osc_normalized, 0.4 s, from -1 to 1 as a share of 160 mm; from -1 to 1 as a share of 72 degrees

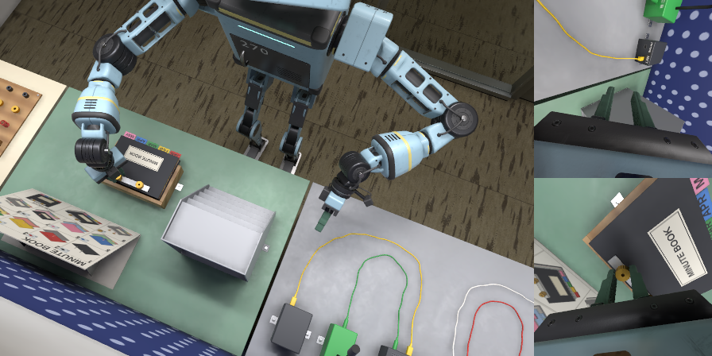R 603 -316 99, 1 0 -100, -92 40 -1, 24. L 495 347 165, 73 -8 -68, 68 -8 73, 30. Base. Camera 793 277 1324, -30 -11 -95, -41 91 2

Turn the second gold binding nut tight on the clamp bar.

[0.002, 0.000, 0.000, 0.006, -0.002, -0.336, 0.30, 0.000, 0.000, 0.000, 0.000, 0.000, 0.000, 0.45, 0.000, 0.000, 0.000]
